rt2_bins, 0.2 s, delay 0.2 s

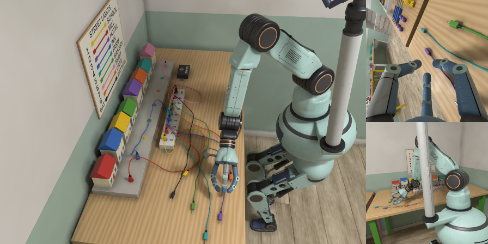R 285 414 824, 1 82 -57, 0 -57 -82, 28, tips 0 -22 147, 20 11 146, -19 11 147. Base. Camera 329 1077 1790, 11 -71 -69, -99 -13 -2

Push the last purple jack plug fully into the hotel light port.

0 128 128 128 128 128 128 204 128 128 128 128 128 128 128 128 128 128 128 128
